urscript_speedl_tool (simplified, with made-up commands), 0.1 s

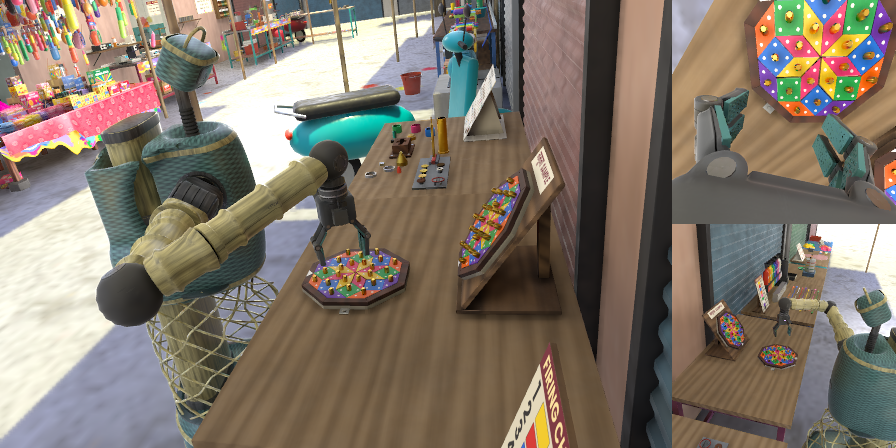R -71 570 1092, -1 100 1, 97 1 24, 93. Base. Camera 707, -6 41 91, 99 15 0

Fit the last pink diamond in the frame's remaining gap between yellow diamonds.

speedl(in_tool([-0.142, -0.112, -0.093, -0.02, 0.01, -0.01]), a=5)
rq_move(0)
set_base([0.000, 0.000, 0.00])
